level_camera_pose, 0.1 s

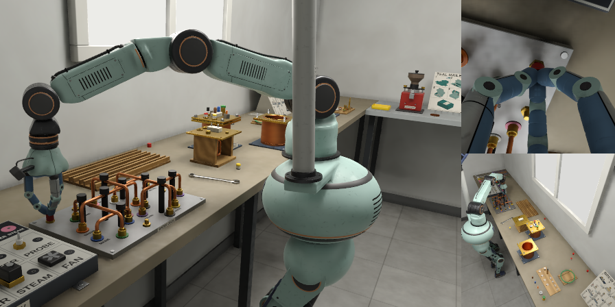R -403 409 880, -1 100 0, -73 0 69, 0, tips 0 -8 147, 6 3 146, -6 3 146. Base. Camera 1306, 1 28 96, 100 -5 0
R399602470499600500427500569000t500500500i500500500m500500500 B500500500

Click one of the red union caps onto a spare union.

R399602470500600500427500569000t500512494i486492492m514493492
